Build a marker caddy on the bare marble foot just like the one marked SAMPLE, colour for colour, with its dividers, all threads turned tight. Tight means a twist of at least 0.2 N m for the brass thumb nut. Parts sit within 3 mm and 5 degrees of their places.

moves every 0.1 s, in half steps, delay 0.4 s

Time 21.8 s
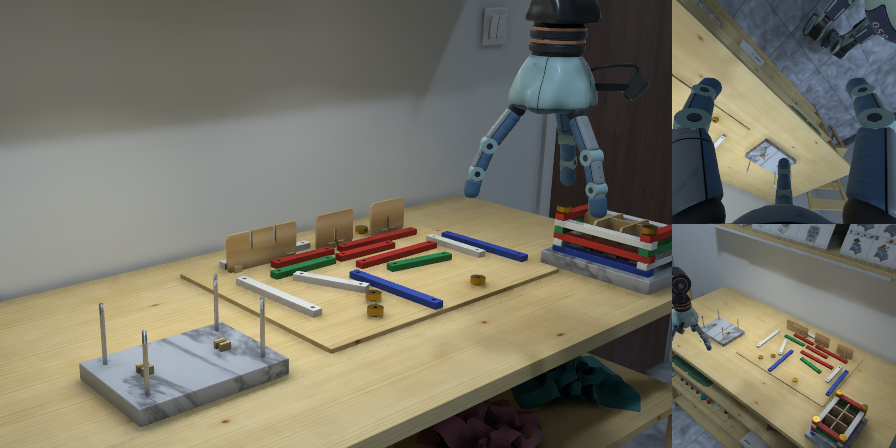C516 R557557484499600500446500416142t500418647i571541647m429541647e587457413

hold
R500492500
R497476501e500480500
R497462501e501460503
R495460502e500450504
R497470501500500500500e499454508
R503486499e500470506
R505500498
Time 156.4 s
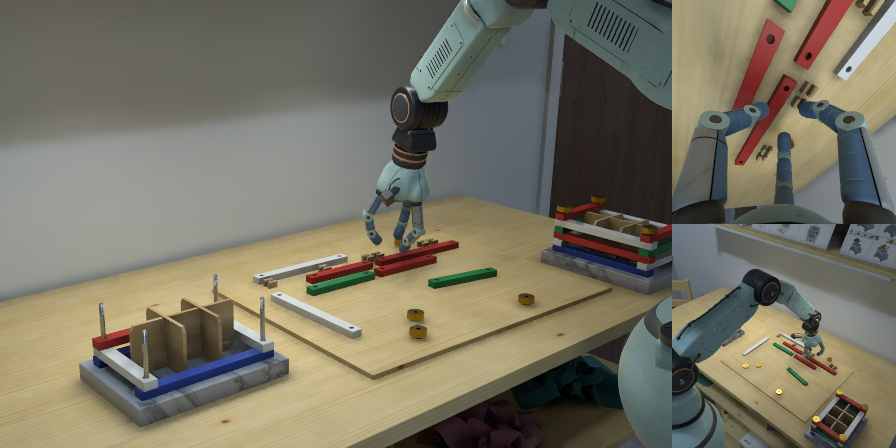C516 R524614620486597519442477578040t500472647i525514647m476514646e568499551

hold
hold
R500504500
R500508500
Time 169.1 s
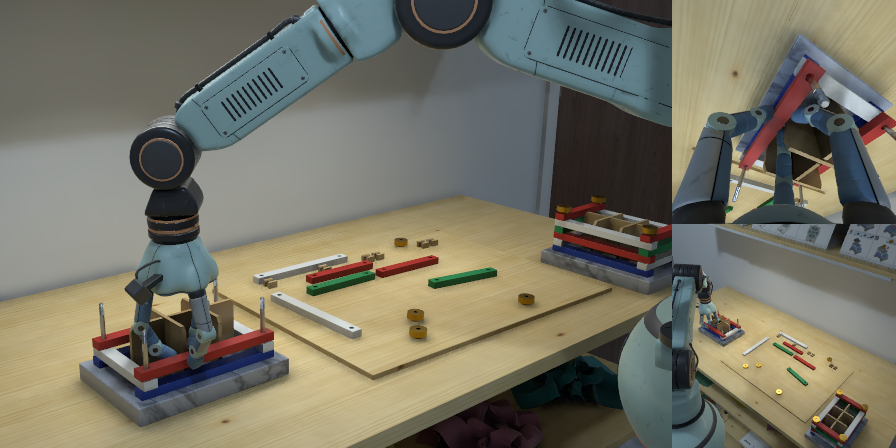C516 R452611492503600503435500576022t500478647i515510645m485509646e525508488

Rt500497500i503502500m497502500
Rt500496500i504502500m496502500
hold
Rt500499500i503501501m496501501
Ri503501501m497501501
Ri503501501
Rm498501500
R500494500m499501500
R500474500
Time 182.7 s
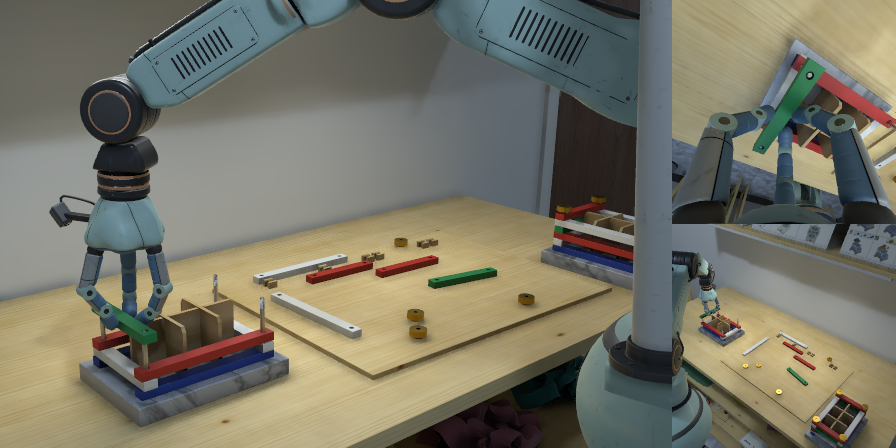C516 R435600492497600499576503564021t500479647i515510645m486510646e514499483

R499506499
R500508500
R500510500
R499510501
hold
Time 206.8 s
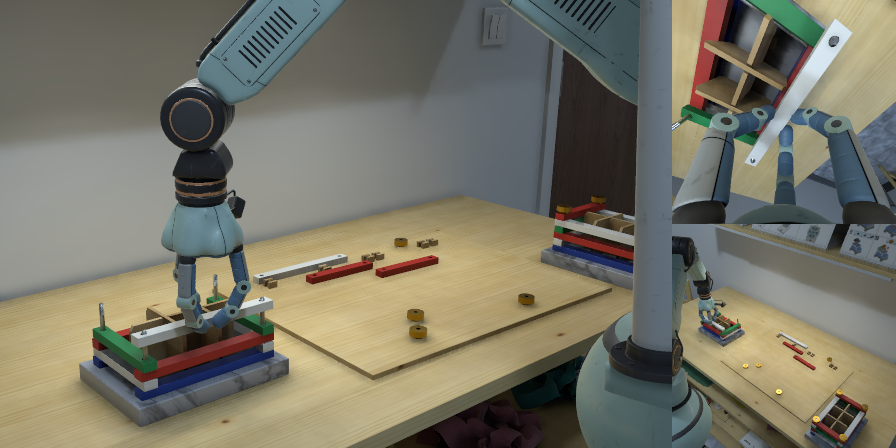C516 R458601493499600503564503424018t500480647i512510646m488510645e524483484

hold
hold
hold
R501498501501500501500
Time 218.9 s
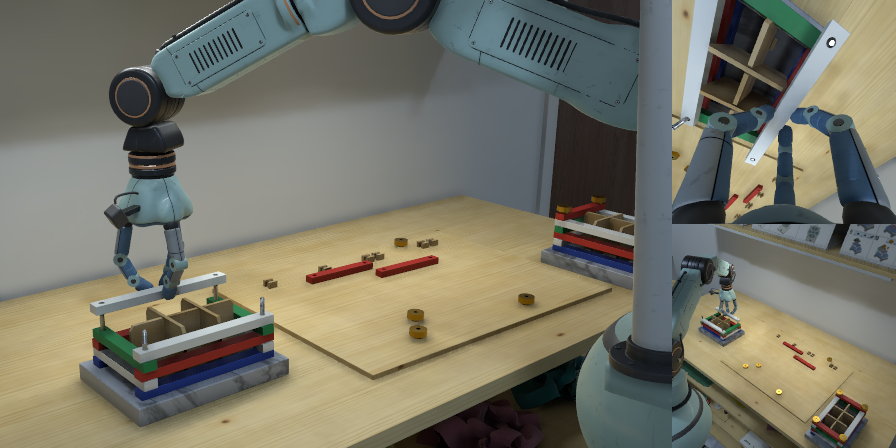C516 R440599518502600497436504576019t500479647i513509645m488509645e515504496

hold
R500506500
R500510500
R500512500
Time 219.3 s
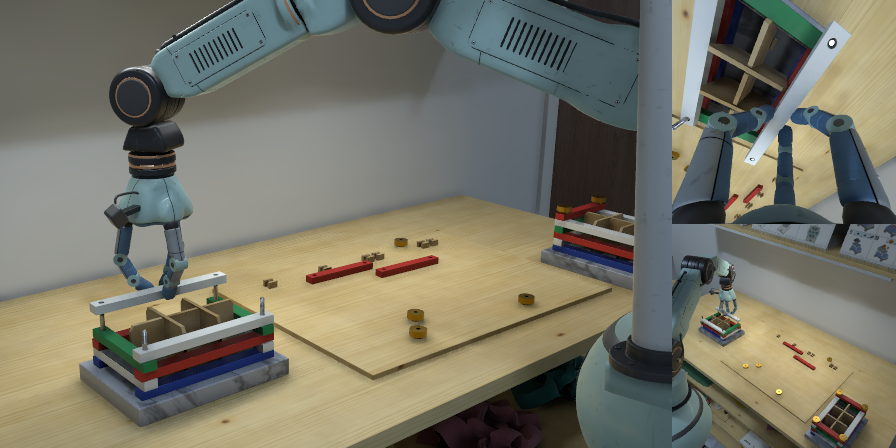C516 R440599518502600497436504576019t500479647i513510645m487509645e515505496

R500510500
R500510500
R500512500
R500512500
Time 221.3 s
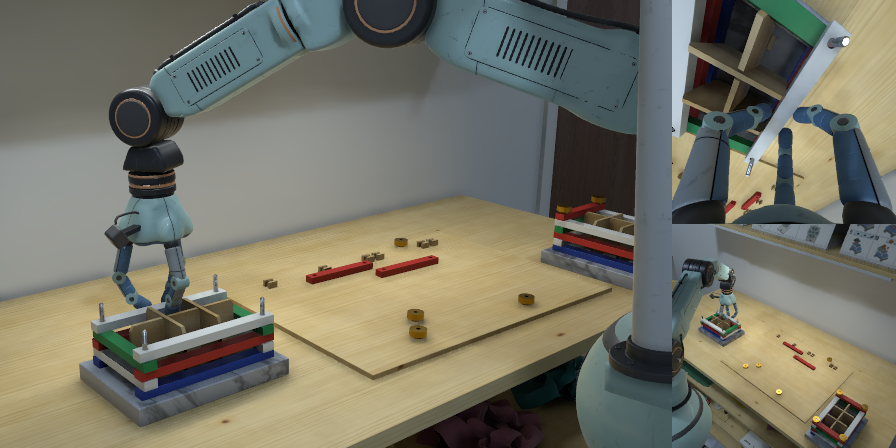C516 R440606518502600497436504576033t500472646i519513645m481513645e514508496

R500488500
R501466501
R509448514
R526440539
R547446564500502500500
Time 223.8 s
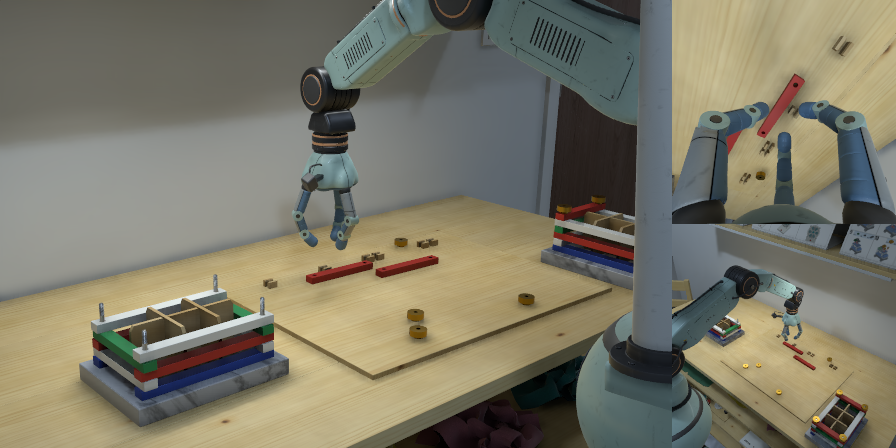C516 R497608598500600499437501578040t500472647i524514647m477514646e544507537

hold
hold
R499502501500502500500
R497506503500504500500
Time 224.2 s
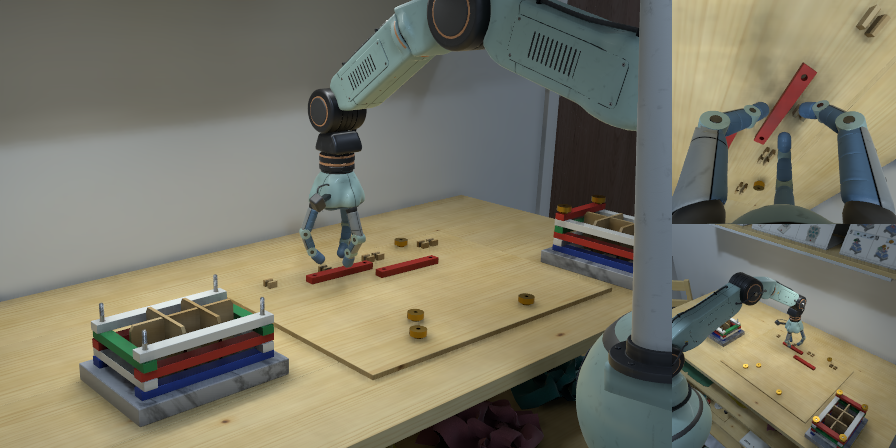C516 R499616601501600500437500578040t500472647i524514647m477514646e544512540

R497510503500504500500
R499510501500504500500
R500510500
R500510500
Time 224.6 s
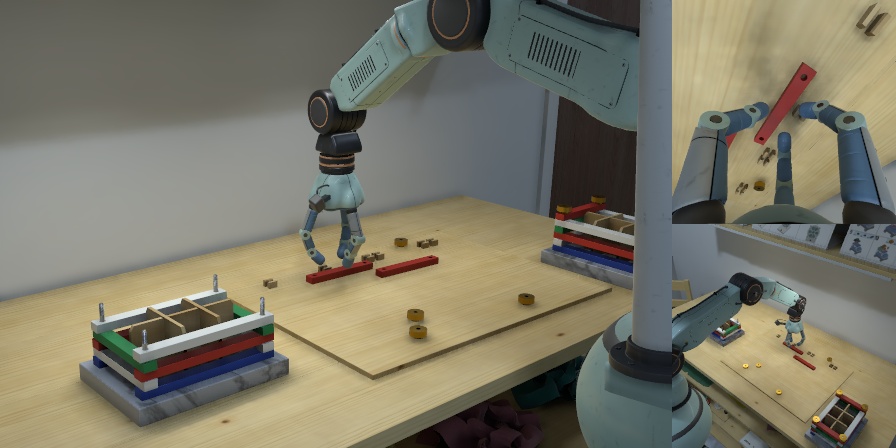C516 R499616601501600500438500578040t500472647i524514647m477514646e544512540

R500512500500500503500
R500512500
R501512501
R501512501
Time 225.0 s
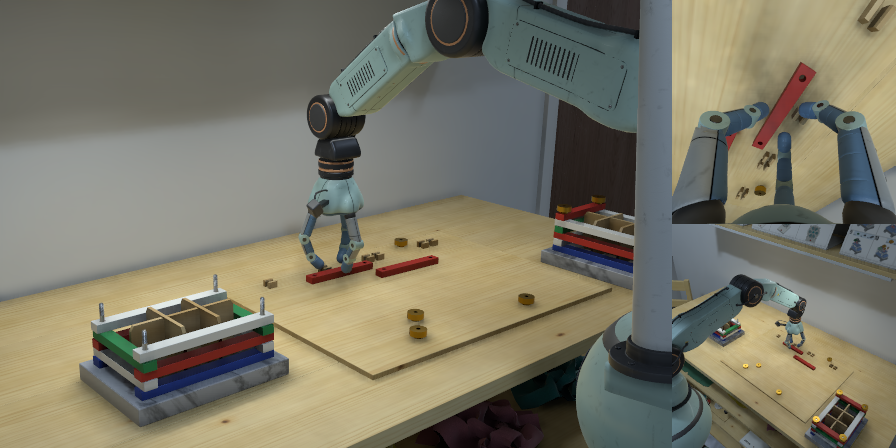C516 R499619601501600500440500580040t500472647i524514647m477514646e543515540

R500510500
R500500500
hold
hold
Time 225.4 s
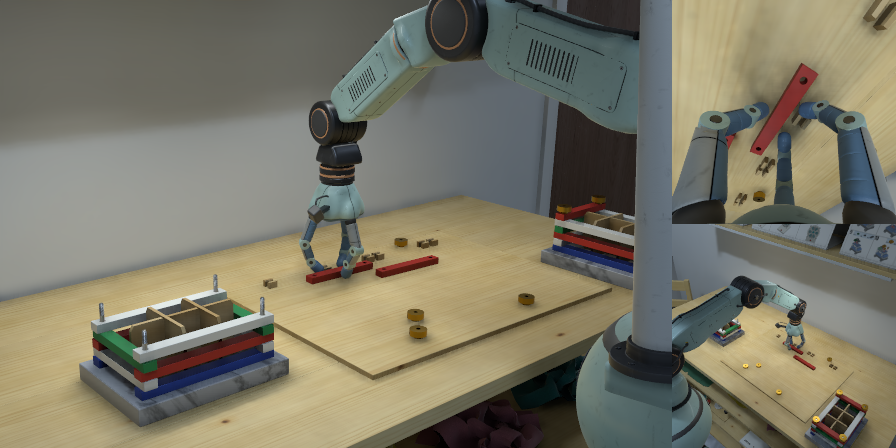C516 R499621601499600500440500580040t500472647i524514647m477514646e543516541

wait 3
Rt500505500i496498500m503498500
Rt500512500i490494500m509494500
Rt500512500
Rt500500499i498499499m502499500
Rt500500498i495497497m501499498
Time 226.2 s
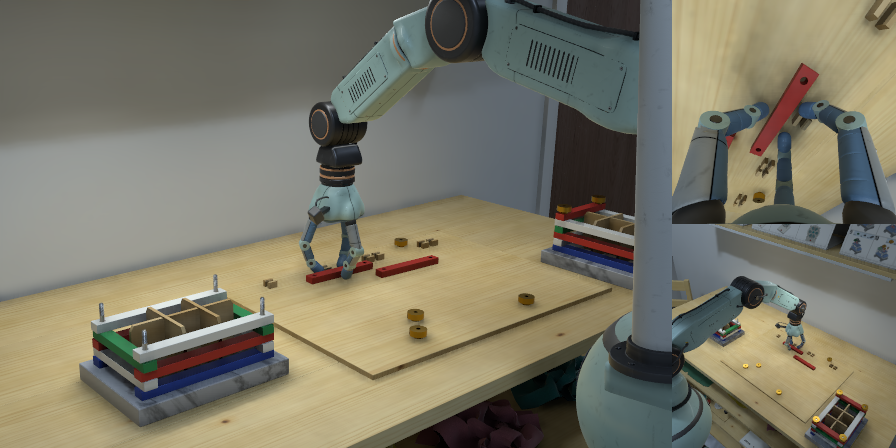C516 R499621601499600500440500580040t500472647i524514646m477514646e543516541

Ri495497496
R501500499t500506498i492495497m504497498
R498482496501502499500t500505499
R494460489501506499500
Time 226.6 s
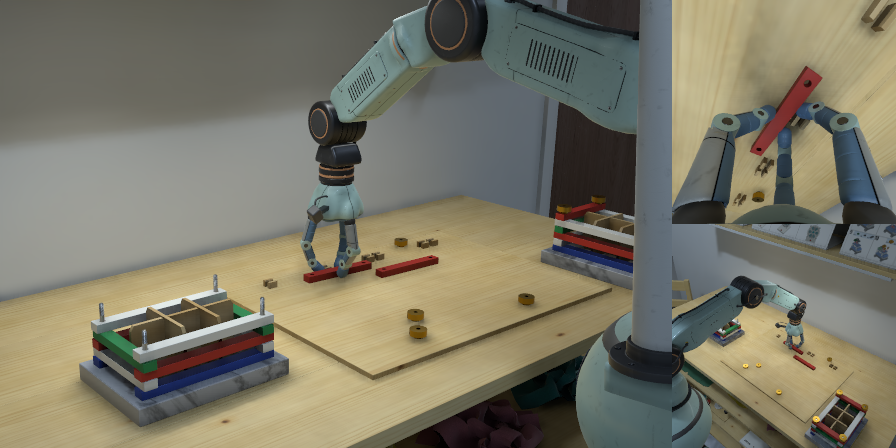C516 R498621601499600500440499580028t500479647i521513648m483511647e543516541

R478446465500516500500m502497499
R461444440500526500500i501499500m500497500
R447450422499534499500
R441458411499538499500
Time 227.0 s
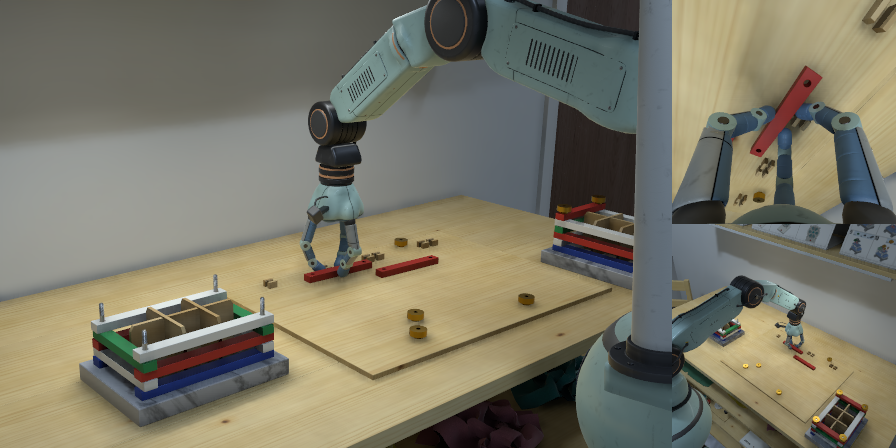C516 R498620601500600500440499580025t500480646i520511646m484511645e543515540

R439466405500540500500i501498500m500496499
R439470405500540500500t500505498i500497500m501496499
R440474407497542500500
R437474404497542500500m501496499
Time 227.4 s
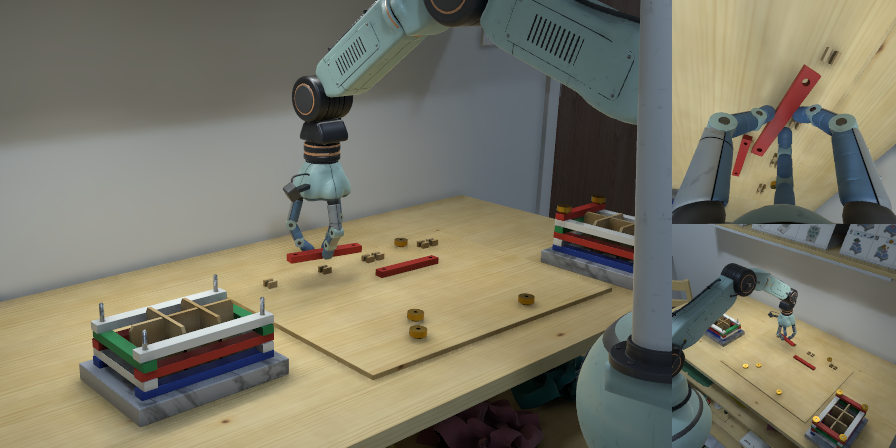C516 R489607587500600500459500591023t500480646i516511645m485510645e539500530

R439474405500542500500
R437474404500542500500
R439476405500542500500
R439476405500542500500
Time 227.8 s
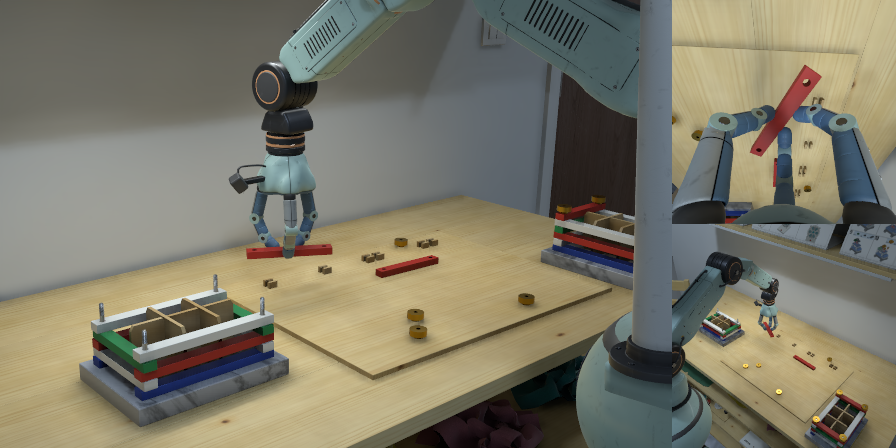C516 R476601566500600500489500599023t500480646i517511646m485510645e533494518

R439474405499542501500
R439476405499542501500
R439478405500542500500
R439480408500540500500
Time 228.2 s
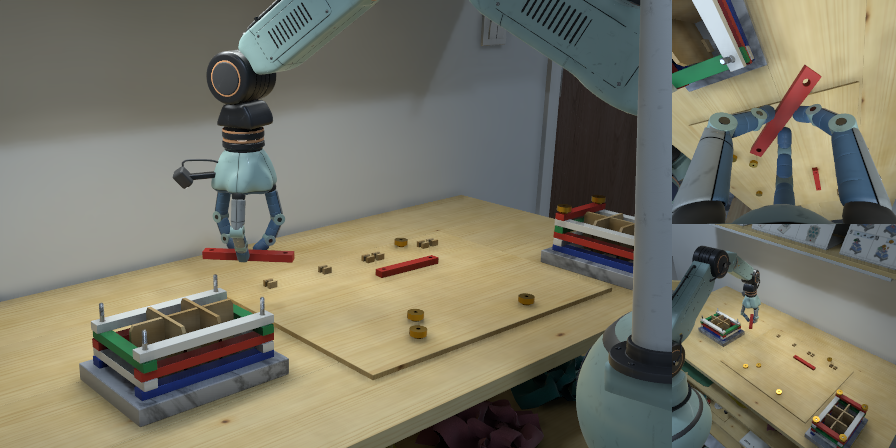C516 R462595544500600501521499598023t500480646i516511646m485510645e527491507

R441484411500538500500
R446490415500538500500
R452502423499534501500
R456514433499530501500
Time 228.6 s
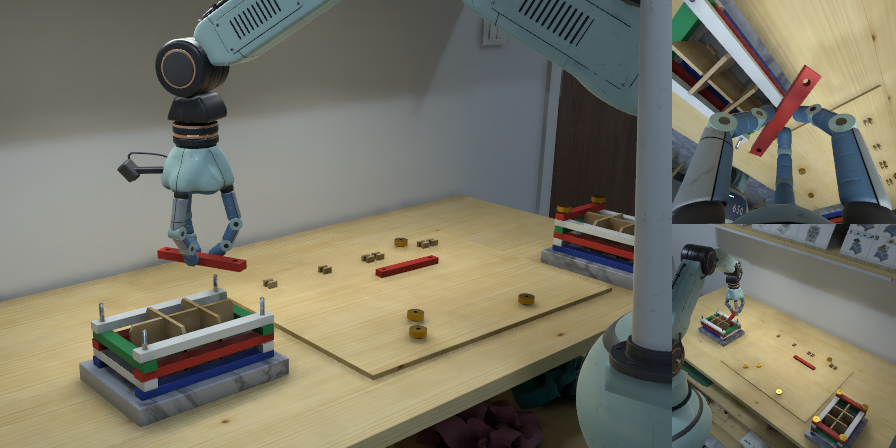C516 R450591526500600501547499588023t500480646i516511646m485510645e523491499

R471524455500520500500t500504498i501498500m500497499
R485532478500510500500t500504499m499497500
R494522492
hold
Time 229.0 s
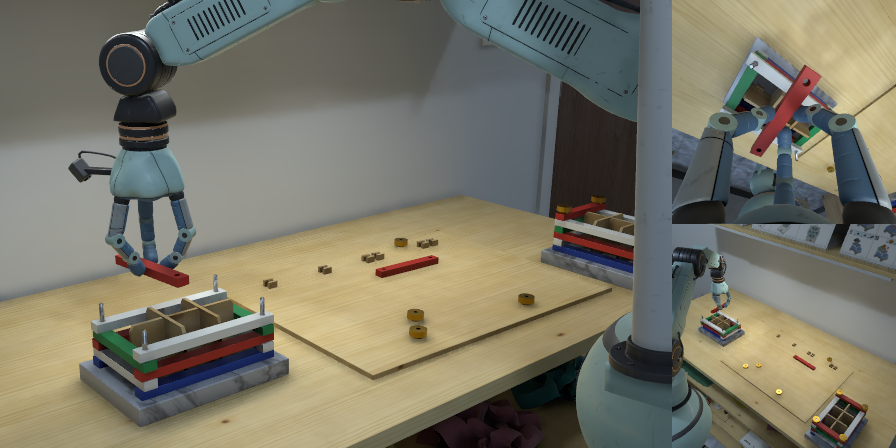C516 R438589507500600500570499572023t500480646i516511646m485510645e517496489

hold
hold
R500502492499498501500
R500504483497498503500
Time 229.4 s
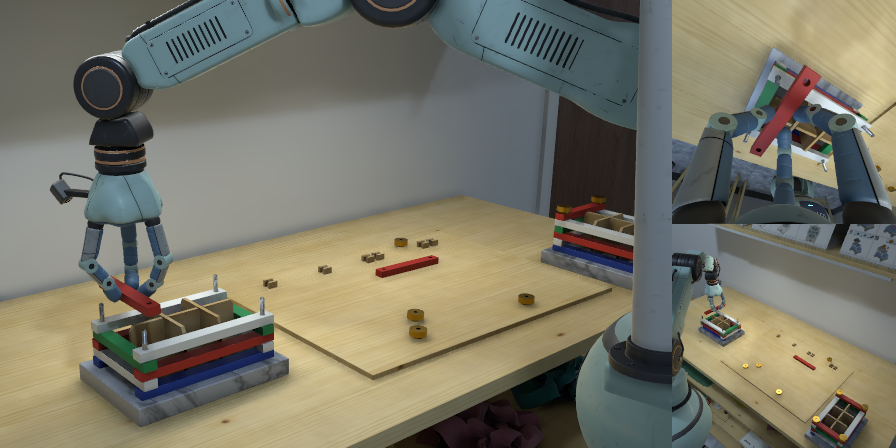C516 R434594501501600500577499564023t500480647i517511646m484510645e513502486

R501504476499498504500
R499504475499498504500
R498504479497498503500
R500504483499498501500
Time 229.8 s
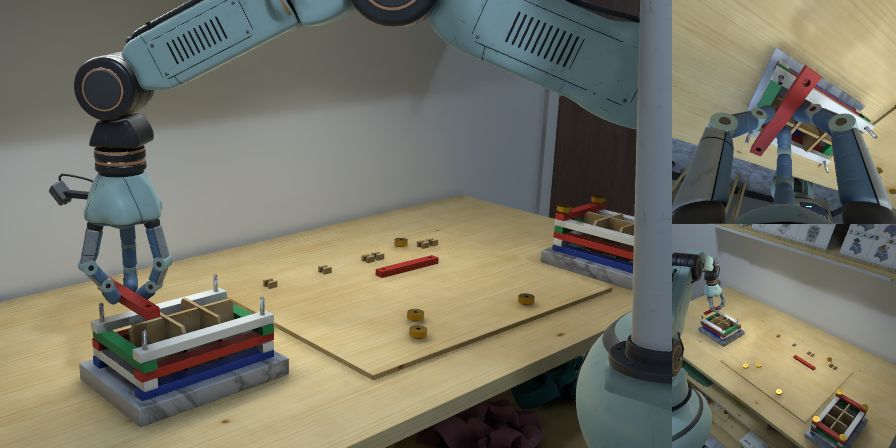C516 R434594499500600500576500565023t500480647i517511646m484510646e514502486

R500504492
R500506497
R500510500
R500514500
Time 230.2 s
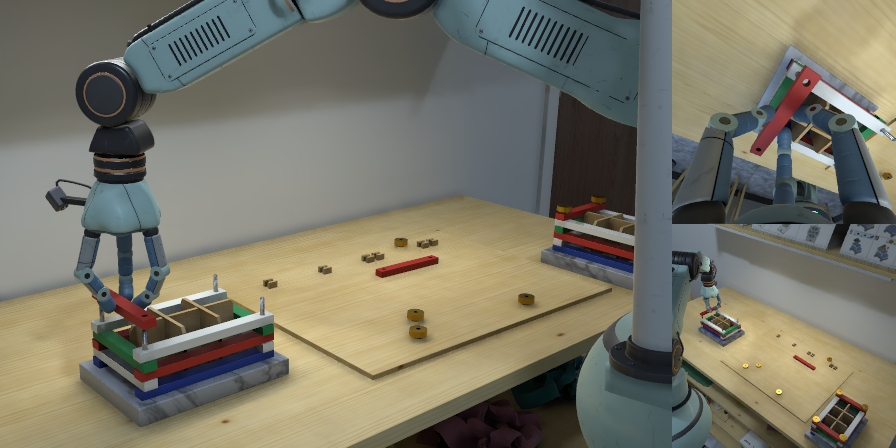C516 R434595495497600498575503566023t500480647i517511646m484510646e514500484

R500516500
R500514500
R500508500
hold
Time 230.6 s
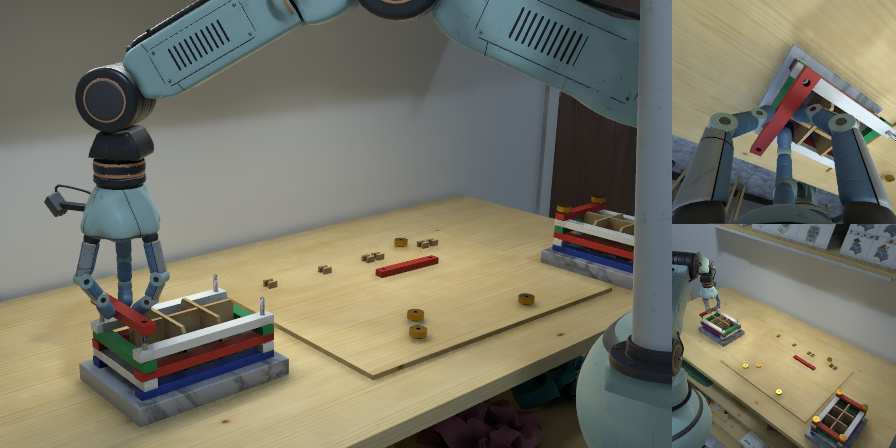C516 R433597494497600498575503566023t500480647i517511646m484510646e514501484

hold
hold
R500500500499500501500
R500504500
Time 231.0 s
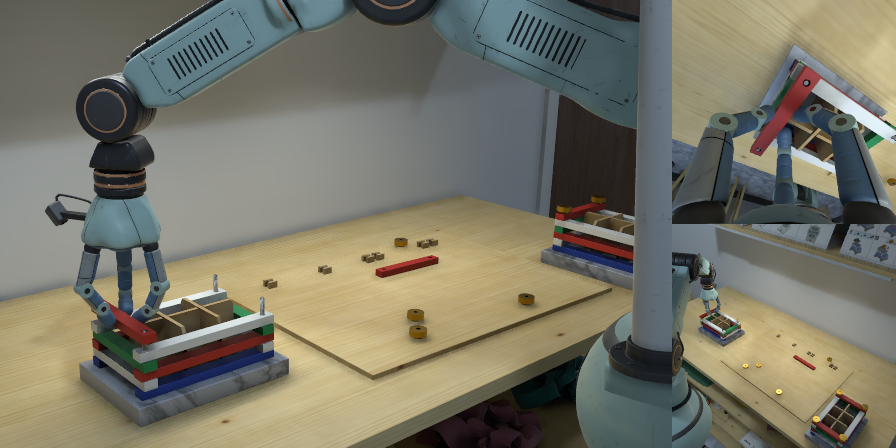C516 R433599494497600498575503566023t500480647i517511646m484510646e513501484

R500506500
R500510500
R500512500
R500512500
R500510500
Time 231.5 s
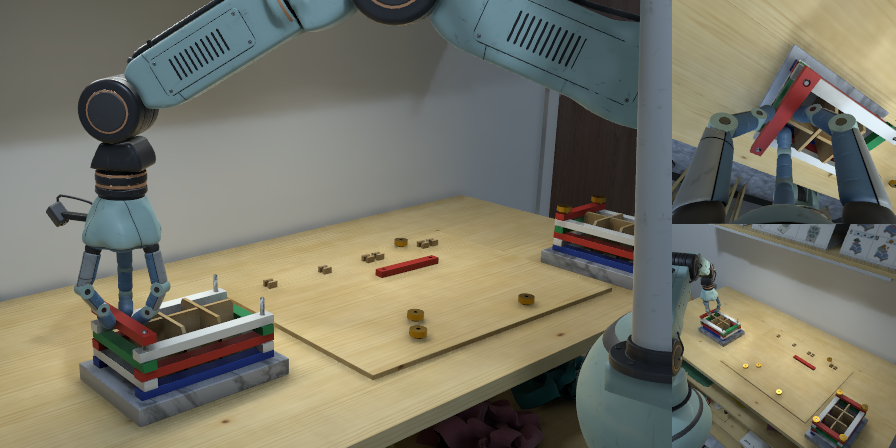C516 R433600494497600498575504566023t500480647i517511646m484510646e513502484

hold
hold
Rt500504498m500497499
Rt500502499i500499500m500499500
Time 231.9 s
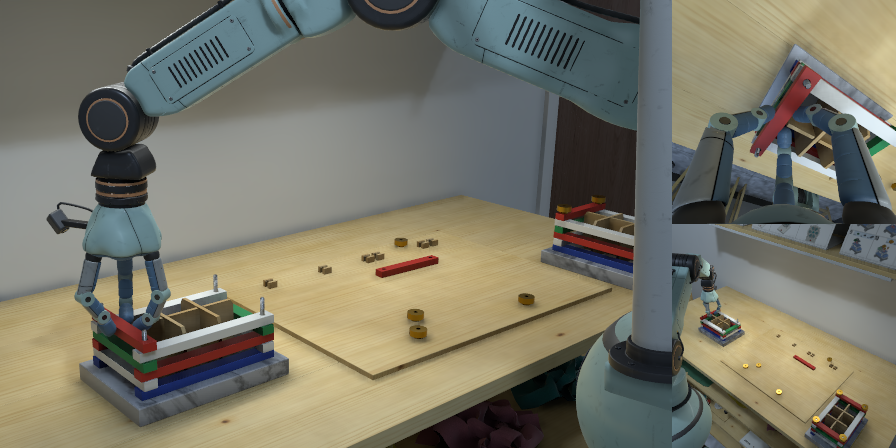C516 R433602494497600498575504566023t500480647i517511646m484510646e513503484

Rt500499500i501500500m499500500
Rt500497500i503502500m497502500
Rt500495500i505503500m495502500
Rt500493500i507504501m492504501
Rt500495500i505502501m494503501
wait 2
Ri501500500
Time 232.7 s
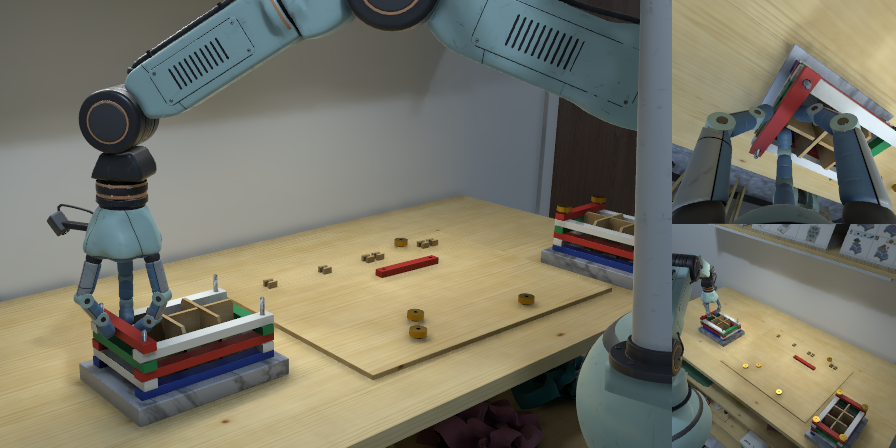C516 R433603494497600498575504566030t500476647i520513646m481511645e513503484

R500498500
R501480501
R503456506500498500500
R522448529500490500500
R547454558500478500500
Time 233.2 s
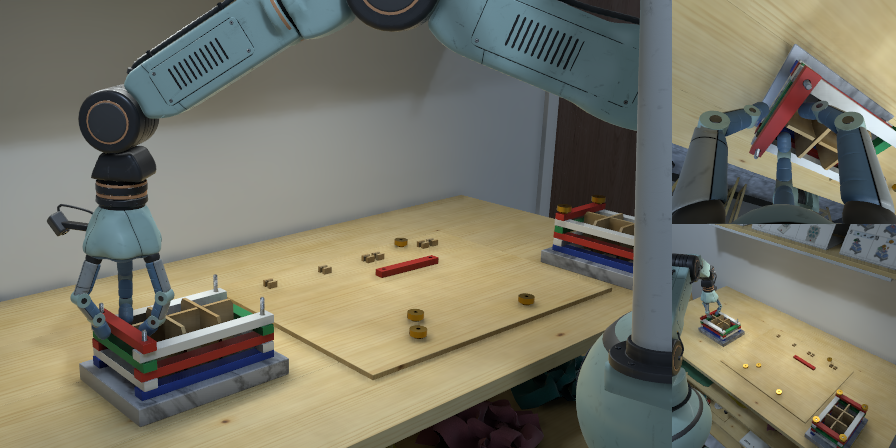C516 R433603494497600498575504566039t500472647i524514647m476514646e513503484

R565472579500472500500
R574490590501468499500
R578502594501466499500
R577508593501466499500
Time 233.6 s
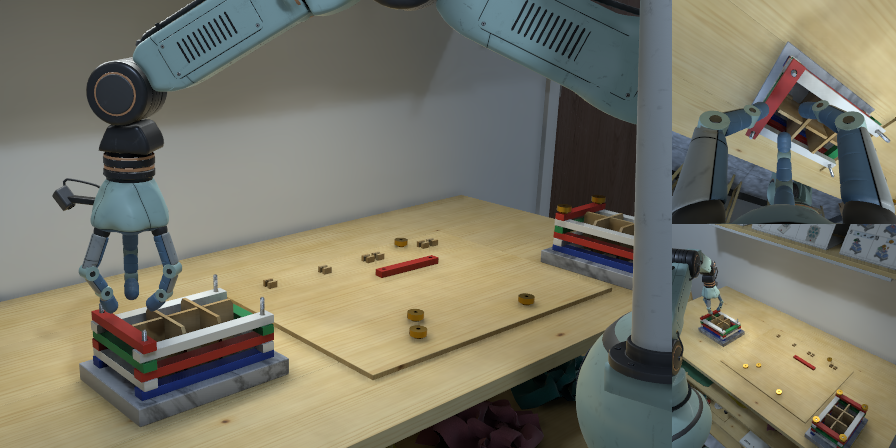C516 R437594498496600498571504570040t500472647i524514647m476514646e516497485

R577512593501466499500
R576514595501464499500
R577516596501464499500
R578516594501466499500
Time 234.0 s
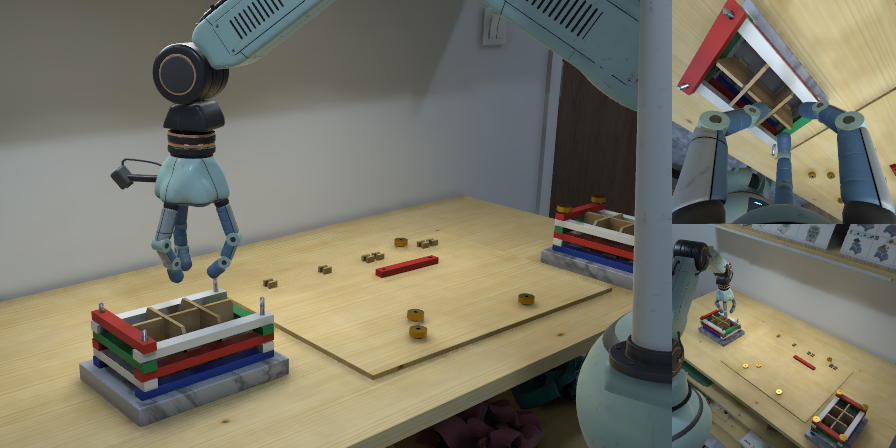C516 R453592518497600498552504585040t500472647i524514647m476514646e525487495

R577514593501466499500
R577514593501466499500
R576514592501466499500
R577516593503466500500
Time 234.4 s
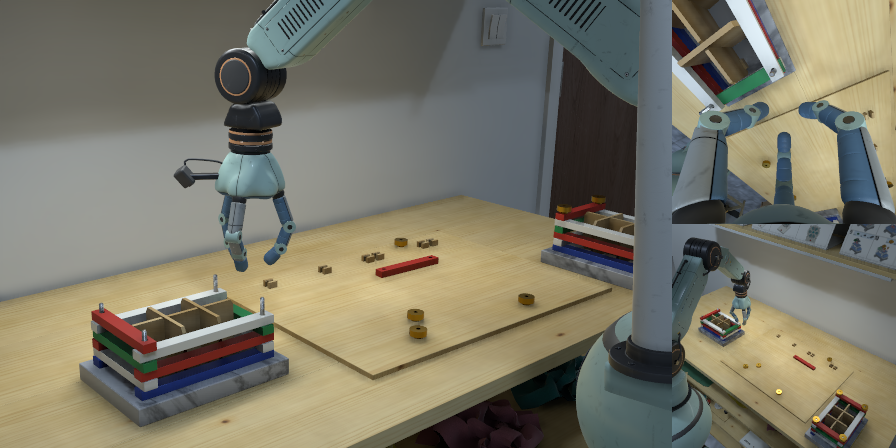C516 R470596539498600498527503596040t500472647i524514647m476514646e532483505

R576514592503466500500
R577514593501464499500
R577516596501464499500
R577516596501466499500
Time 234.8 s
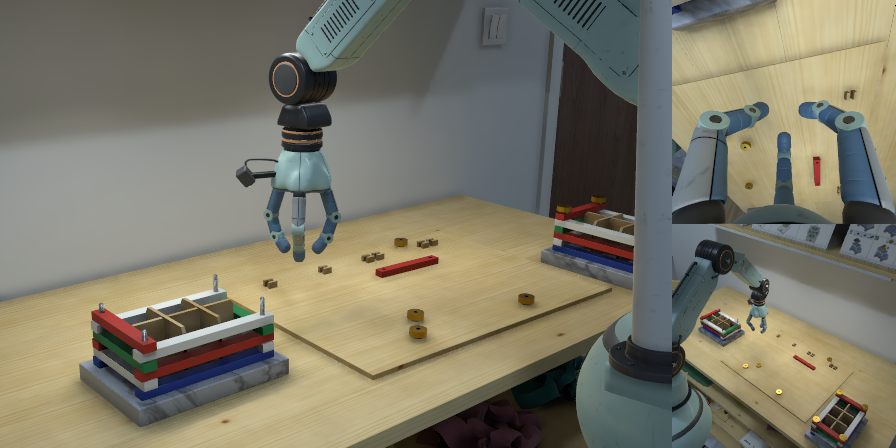C516 R489599562498600498498502600040t500472647i524514647m476514646e542483518

R576516592501468499500
R571516588500468500500
R570522583500468500500
R564526578503470500500
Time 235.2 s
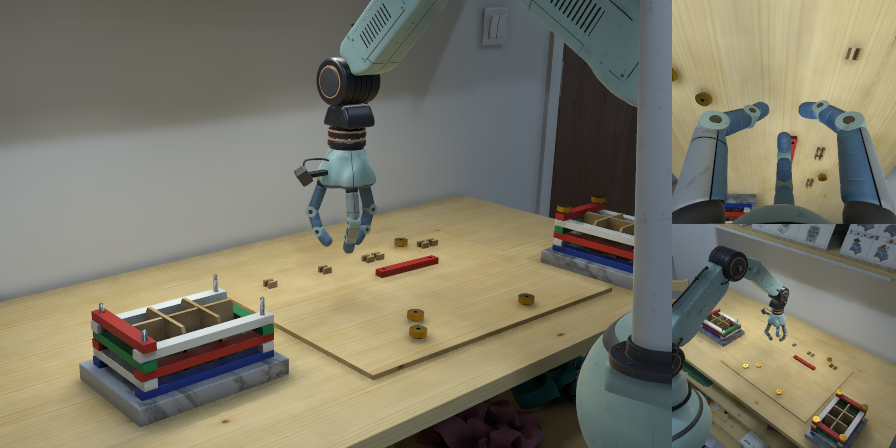C516 R504602580499600499475501597040t500472647i524514647m476514646e547486526

R558532572503474500500
R549538561501478499500
R535542542501484499500
R519540521503492500500
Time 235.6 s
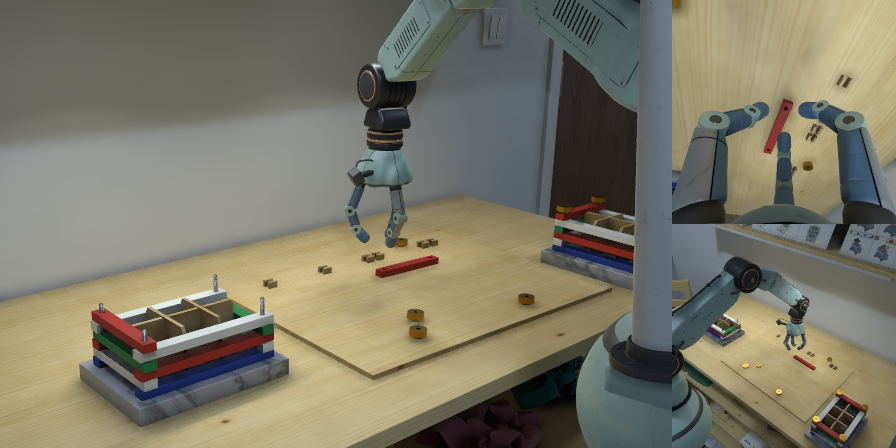C516 R520606599499600498452501588040t500472647i524514647m476514646e554493537

R507526507
hold
hold
hold
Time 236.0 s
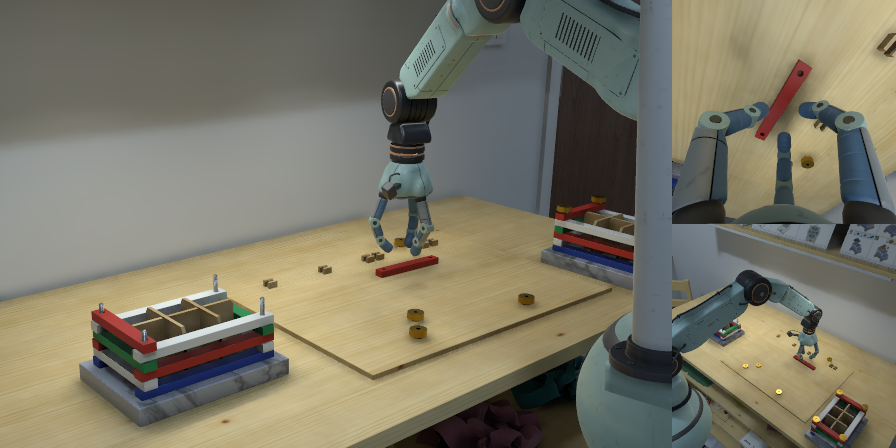C516 R529615611500600499440501580040t500472647i524514647m476514646e559504545

R500504500
R500508500
R500510500
R500510500
R500510500
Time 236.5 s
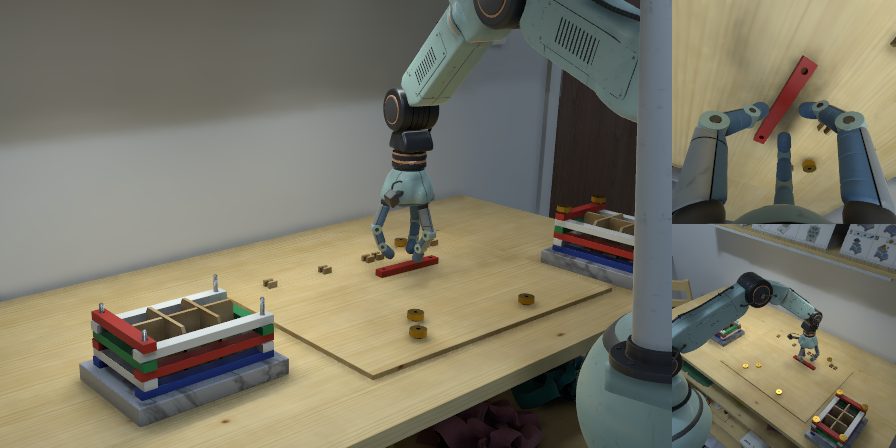C516 R530617611500600500440500580040t500472647i524514647m476514646e559506546

R500510500
R500510500
R500510500501502499500
R500508500
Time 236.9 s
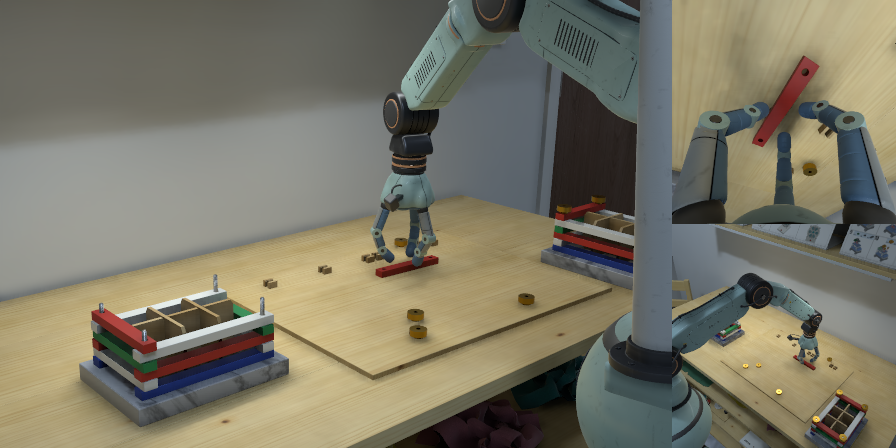C516 R530619611500600500440500580040t500472647i524514647m476514646e559507547

R500508500
R500500500
hold
hold
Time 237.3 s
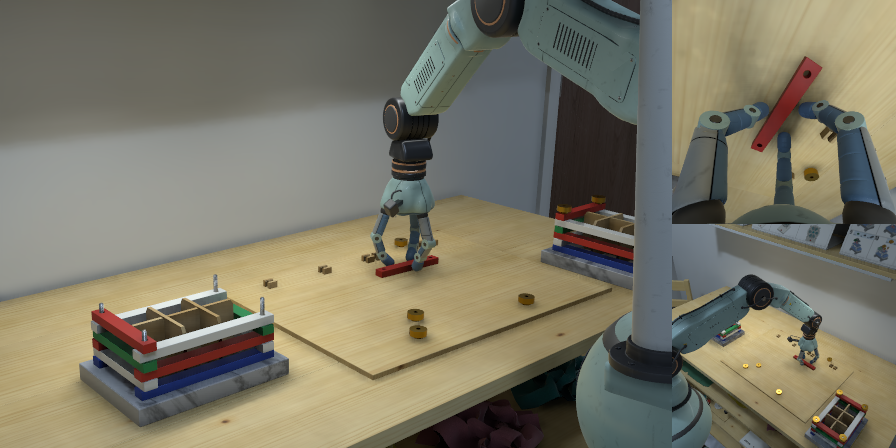C516 R530621611500600500441500580040t500472647i524514647m476514646e559508547

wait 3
Rt500504500i497498500m502498500
Rt500512500i490494500m510494500
Rt500512500
Rt500503500i497498500m502499500
Rt500503497i495497497m503497497
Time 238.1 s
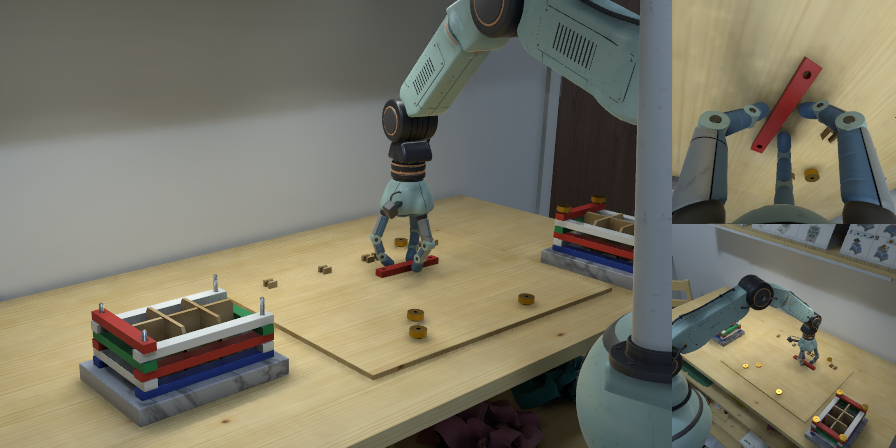C516 R530621611500600500441500580040t500472647i524514647m476514646e559508547

R503502500t500503497
R500500500t500507497i494496497m505496498
R496484493500496500500i497496499m503497499
R490466485500492500500t500506499i499496500m502497500
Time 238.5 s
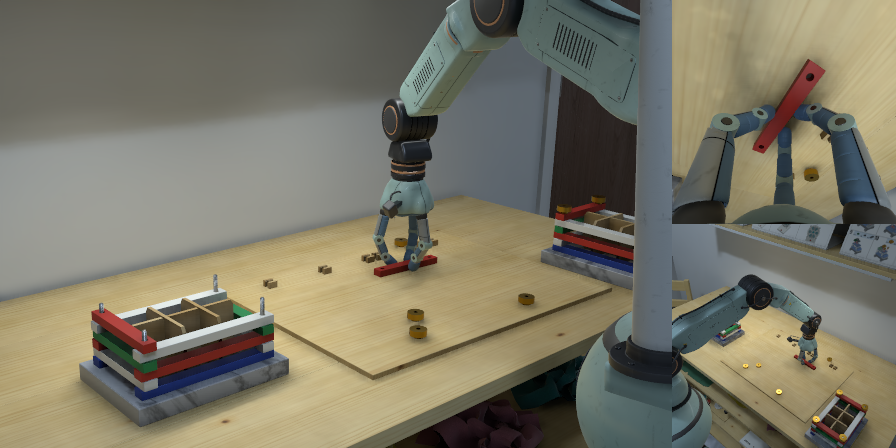C516 R530621611500600500441500580026t500479647i518511647m483511646e559508547

R475456462500482500500i500496500m501496500
R461458440500472500500
R449460420500464500500
R443464412497460500500
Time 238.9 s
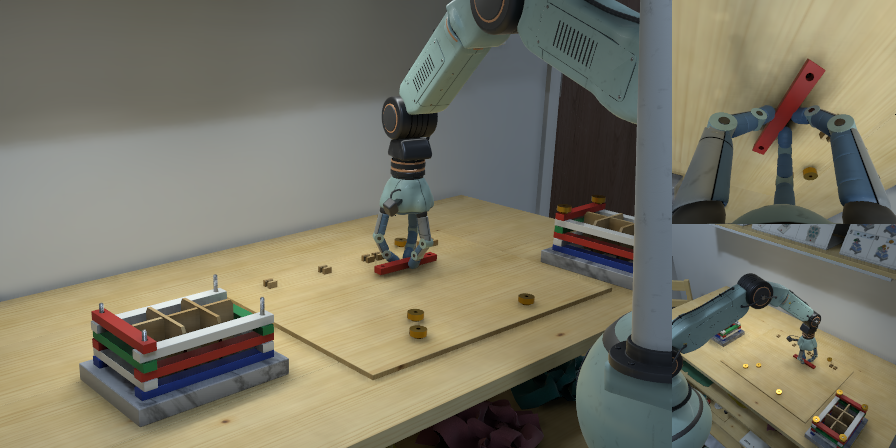C516 R529619610500600500439500579021t500480646i514510645m485510645e559507547

R440468407497456500500i500496500m500495499
R440472407499456499500
R439474408499458499500
R439476408497456500500i497497498m503498498
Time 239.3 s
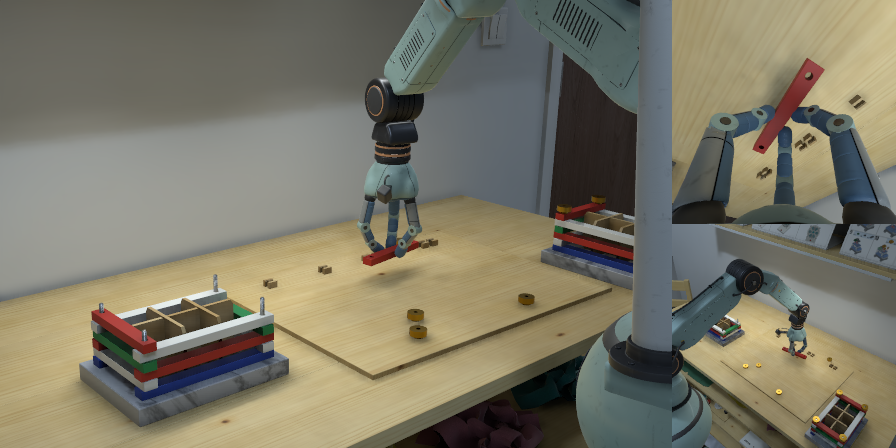C516 R518609594500600501420500561021t500480647i515510646m485510646e554492536

R440476407499456501500
R440476407499456501500
R440474407497456500500
R439474405499456499500
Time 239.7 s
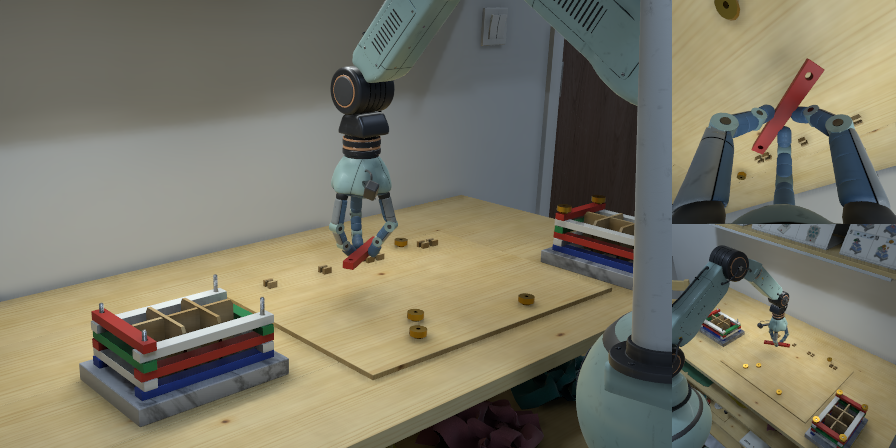C516 R505603573500600500405500530021t500479647i514509646m485509646e548484524

R439476408500458500500m501496500
R439476408499458501500
R440476407497456500500
R443478409497458500500
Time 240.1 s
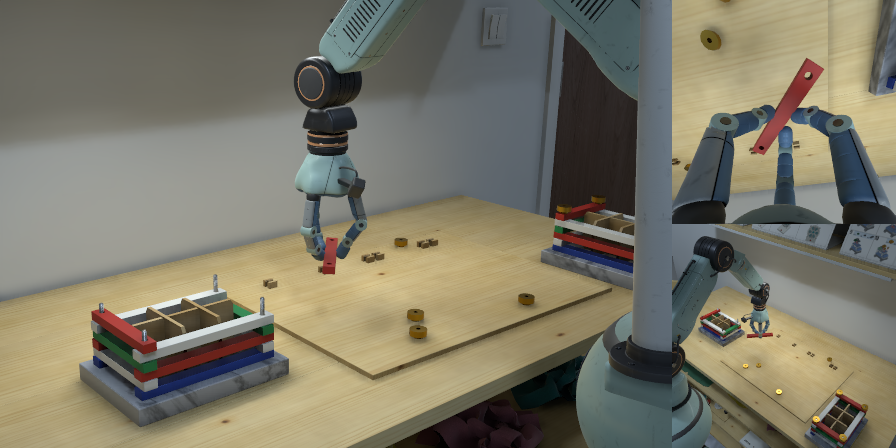C516 R492598552500600501400500497020t500480647i513510645m487510645e543478512

R444482413499460501500m502497498
R445486419500462500500
R449492423500464500500
R456500430499468501500
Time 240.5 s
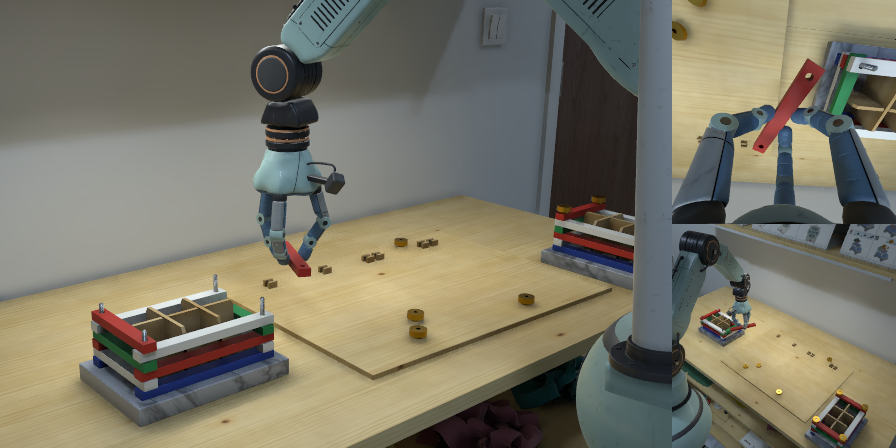C516 R480593534500600500405500469020t500480647i513510645m486510646e539476504

R468510450497476500500
R481520471497486500500
R491516489499494501500
R497508497
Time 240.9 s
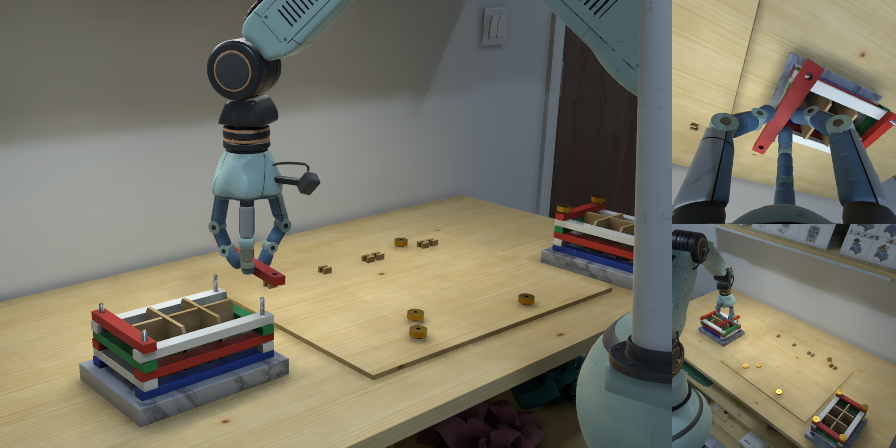C516 R467591514500600501419500441020t500480647i513510645m487510645e533476493

hold
R500500500
hold
R500502508501500499500
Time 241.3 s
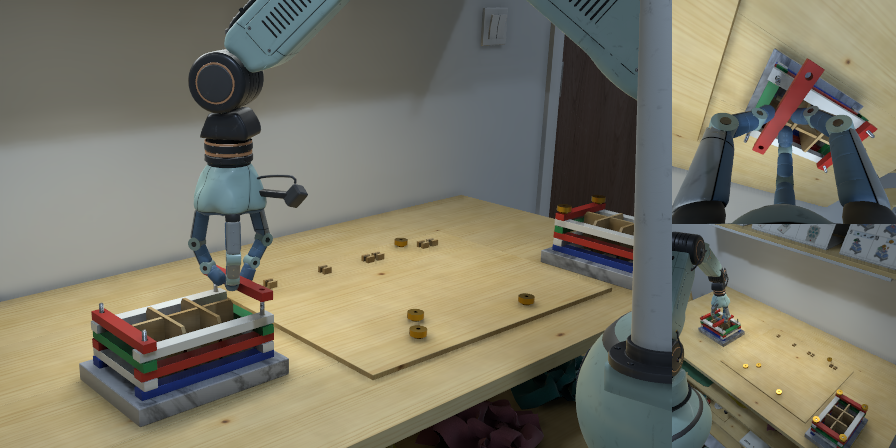C516 R465594511500600500424500436020t500480647i513510645m487510645e531479492

R499504521503500497500
R498504528503502497500
R498504528503502497500
R498506526503500497500
R499506521504500498500
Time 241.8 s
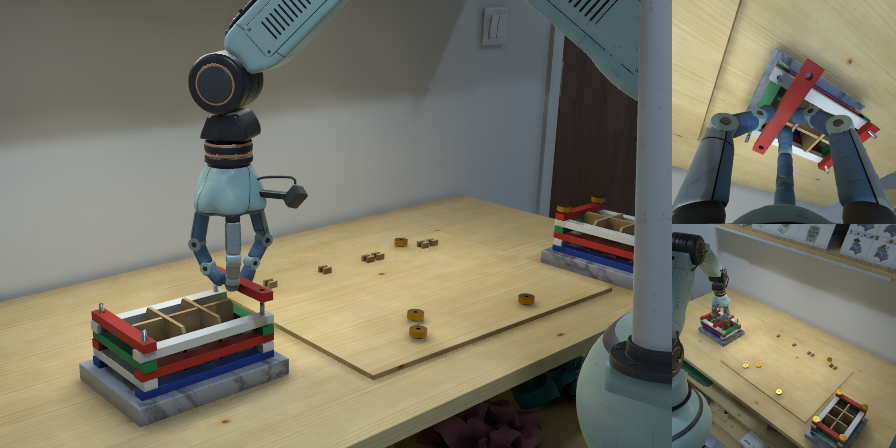C516 R465594513501600501423501436020t500480647i513510645m487510645e530480493

R499504513
R500506506
R501510501
R500514500
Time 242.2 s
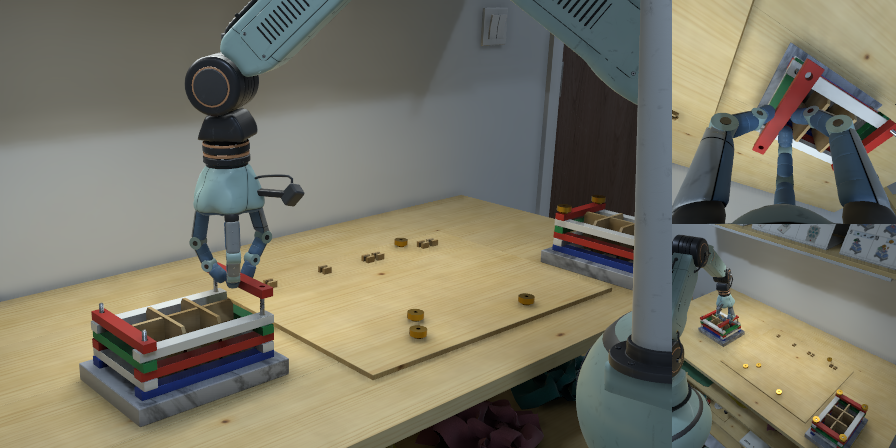C516 R464595518503600502423503436020t500480647i513510645m487510645e529482495

R499514499
R500514500
R500510500
hold
